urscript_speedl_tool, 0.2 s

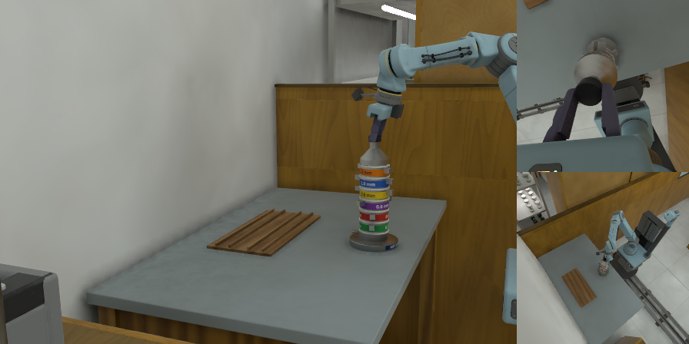R 311 207 1518, -21 97 13, 51 -1 86, 33. Base. Camera 505, 0 19 98, 100 2 0

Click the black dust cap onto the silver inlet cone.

speedl(in_tool([-0.003, 0.001, 0.009, 0.00, 0.00, 0.00]), a=5)
rq_move(146)
set_base([0.000, 0.000, 0.00])
